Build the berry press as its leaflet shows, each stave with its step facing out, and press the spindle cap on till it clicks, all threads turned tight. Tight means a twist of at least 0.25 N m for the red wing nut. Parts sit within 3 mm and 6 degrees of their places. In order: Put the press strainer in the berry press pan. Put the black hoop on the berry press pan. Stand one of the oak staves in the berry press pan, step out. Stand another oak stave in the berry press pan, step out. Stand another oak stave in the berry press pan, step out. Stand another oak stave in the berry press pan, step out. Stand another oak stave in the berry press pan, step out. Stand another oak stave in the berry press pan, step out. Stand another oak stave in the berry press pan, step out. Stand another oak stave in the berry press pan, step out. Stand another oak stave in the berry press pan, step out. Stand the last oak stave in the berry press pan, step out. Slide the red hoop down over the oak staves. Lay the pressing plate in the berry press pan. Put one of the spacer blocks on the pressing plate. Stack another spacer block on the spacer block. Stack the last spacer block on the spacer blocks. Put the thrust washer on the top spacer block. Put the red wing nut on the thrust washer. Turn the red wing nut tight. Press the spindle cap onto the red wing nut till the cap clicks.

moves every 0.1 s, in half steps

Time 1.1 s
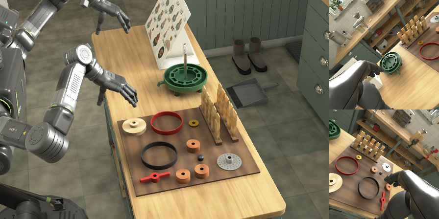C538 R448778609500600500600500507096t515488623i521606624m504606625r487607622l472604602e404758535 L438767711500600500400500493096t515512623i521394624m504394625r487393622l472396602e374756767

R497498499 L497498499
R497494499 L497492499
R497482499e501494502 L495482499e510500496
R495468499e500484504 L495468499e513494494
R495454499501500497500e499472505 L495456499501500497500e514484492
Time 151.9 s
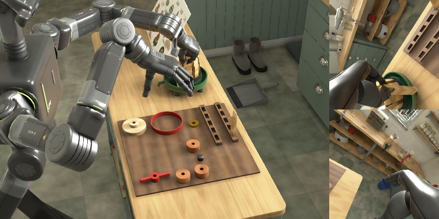C538 R493717538507600494600493505096t515488623i521606624m504606625r487607622l472604602e435715481 L507794695477591536403480488000t515462624i516444625m507455563r490458556l478458551e431750716

L419490601499506498500
L423488601500506496500
L425488600500508493500
L448490588502512487500
L484492570502518476500
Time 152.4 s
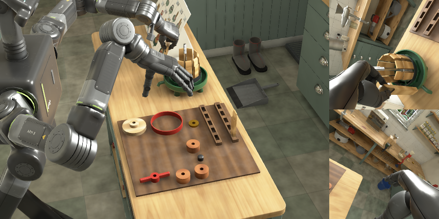C538 R492717538507600494600493505096t515488623i521606624m504606625r487607622l472604602e435715481 L491792720487592538401487496000t515462624i516444625m507455563r490458556l478458551e402743729

L516502542502522468500
L535520511502520468500
L535534493501514478500
L518540491501506490500
L502530496
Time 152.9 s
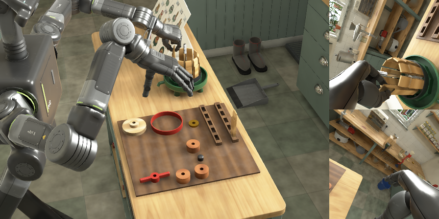C538 R493717538507600494600493505096t515488623i521606624m504606625r487607622l472604602e435715481 L498799723508592539400505508000t515462624i516444625m507455563r490458556l478458551e396742730

L496516498t503489497m500500499r499499500
hold
hold
hold
hold
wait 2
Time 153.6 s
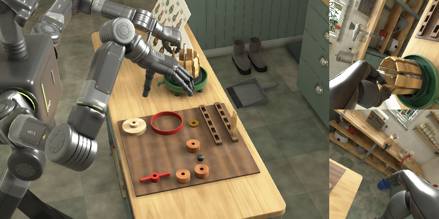C538 R492717538507600494600493505096t515488623i521606624m504606625r487607622l472604602e435715481 L498801723508592539400506508000t516462624i516444625m507455563r489457556l478458551e396742730

L500496496
hold
hold
hold
hold
L495498499501502502500
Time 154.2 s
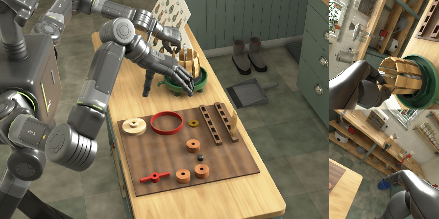C538 R492717538507600494600493505096t515488623i521606624m504606625r487607622l472604602e435715481 L498801722508592539400506508000t516462624i516444625m507455563r489457556l478458551e396742730

L490500499502502503500
L487502498502502503500
L491504496
L496506498501502502500
L499510498
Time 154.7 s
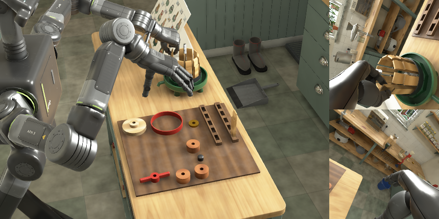C538 R492717538507600494600493505096t515488623i521606624m504606625r487607622l472604602e435715481 L496802723507592540401503510000t516462624i516444625m507455563r489457556l478458551e396742730

L499510498
L498510497
L498508497
L499510498
L499510498
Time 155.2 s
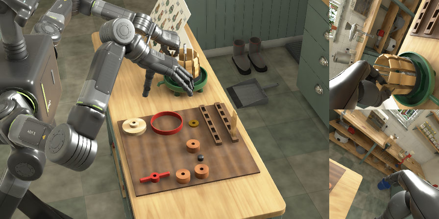C538 R492717538507600494600493505096t515488623i521606624m504606625r487607622l472604602e435715481 L496805723507592540401503510000t516462624i516444625m507455563r489457556l478458551e396742730

L499510498
L498508497
L499504498
hold
L499498498
Lt501489496
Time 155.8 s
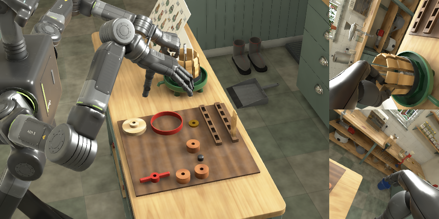C538 R492717538507600494600493505096t515488623i521606624m504606625r487607622l472604602e435715481 L496807723507592540401503510000t516462624i516444625m507455563r489457556l478458551e397743730

hold
Lt501494498i501506498
Lt501500500i500501500
Lt501501500i500499500
Lt501501500i500498500
